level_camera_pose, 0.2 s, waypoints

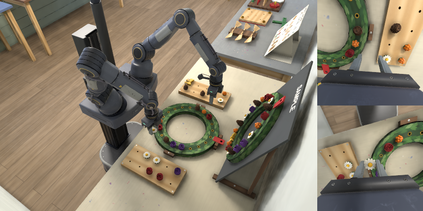R -77 988 754, 0 100 0, 65 0 76, 34. L 265 1002 977, 0 100 0, 49 0 87, 49. Base. Camera 1105, -4 73 68, 100 5 0
R481747439500600500565500576034 L566750494500600500549500587049 B500500500

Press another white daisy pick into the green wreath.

R487749444500600500565500576023 L576752502500600500543500590049
